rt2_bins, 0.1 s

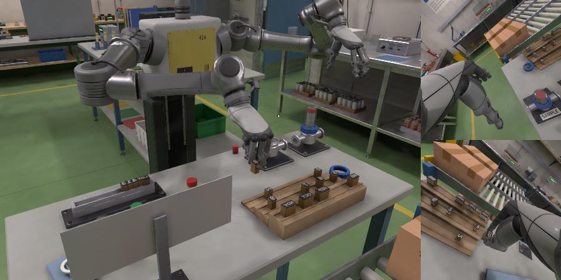R 739 -193 144, 1 0 -100, 100 -5 1, 5, tips 16 34 134, 17 63 136, 7 47 70, -11 45 61. L 598 312 273, 0 0 -100, -100 0 0, 104, tips 9 10 133, 25 -112 135, 7 -113 135, -11 -113 131. Base. Camera 1262 -680 548, -75 50 -44, 56 83 -1

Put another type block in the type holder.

0 116 113 128 128 128 128 255 128 128 128 128 128 128 128 128 128 127 130 127 128 128 128 128 128 128 0 128 128 128 128 128 128 128 128 128 128 128 128 128 128 128
